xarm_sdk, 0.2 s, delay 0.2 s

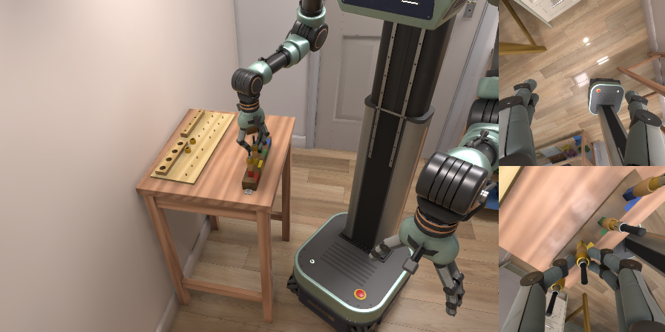R 292 -286 113, -3 1 -100, -97 26 4, 17, tips 0 -18 146, 12 16 147, -12 16 147. L 524 335 253, 0 0 -100, 0 -100 0, 126, tips 0 75 145, 12 -74 147, -12 -74 147. Base. Camera 972 410 850, -52 -56 -65, -69 72 -6
right.set_servo_cartesian([292.2, -285.9, 112.9, 177.9, 0.0, -105.0])
right.set_gripper_position(112)
right.move_thumb(0.0, -17.9, 146.0)
right.move_index(11.5, 16.2, 146.9)
right.move_middle(-11.5, 15.7, 147.3)
left.set_servo_cartesian([524.1, 335.0, 252.9, 179.9, 0.1, 0.0])
left.set_gripper_position(850)
left.move_thumb(0.0, 75.1, 145.4)
left.move_index(11.5, -74.1, 146.5)
left.move_middle(-11.5, -74.1, 146.5)
base.move(0.0, 0.0, 0.0)

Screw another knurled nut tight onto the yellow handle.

right.set_servo_cartesian([292.2, -287.6, 112.6, 177.6, 0.2, -143.2])
right.set_gripper_position(0)
right.move_thumb(0.0, 10.4, 131.5)
right.move_index(11.5, -5.3, 137.3)
right.move_middle(-11.5, -6.9, 136.7)
left.set_servo_cartesian([523.9, 335.0, 252.9, 179.9, 0.1, 0.0])
base.move(0.0, -0.1, 0.0)
